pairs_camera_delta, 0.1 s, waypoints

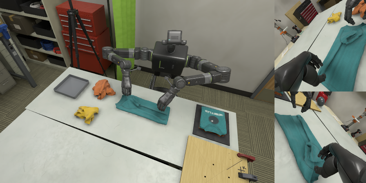R -67 5 1273, -2 68 73, 10 73 -68, 31, tips 15 24 125, 21 70 126, 4 70 125, -13 70 122, -27 71 109. L 182 108 1159, -2 69 73, 81 -41 41, 27, tips 15 -26 124, 21 -67 126, 4 -68 126, -13 -68 121, -28 -70 109. Base. Camera 1026, 2 -68 -73

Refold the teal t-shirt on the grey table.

R: position x=-35 y=+6 z=-20 rotation rx=+0.4 ry=-10.9 rz=-11.9 grip=+1 thumb thumb_x=+0 thumb_y=+0 thumb_z=+0 index index_x=+0 index_y=+1 index_z=+0 middle middle_x=+0 middle_y=+1 middle_z=+0 ring ring_x=+1 ring_y=+0 ring_z=+0 little little_x=+0 little_y=+0 little_z=+0 | L: position x=+0 y=+1 z=+0 rotation rx=+0.1 ry=-0.2 rz=-0.2 grip=+1 thumb thumb_x=+0 thumb_y=+1 thumb_z=+1 index index_x=+0 index_y=-1 index_z=+0 middle middle_x=+0 middle_y=-1 middle_z=-1 ring ring_x=+0 ring_y=+0 ring_z=+0 little little_x=+0 little_y=+0 little_z=+0 | base forward=+0 left=+0 turn_left=+0.0
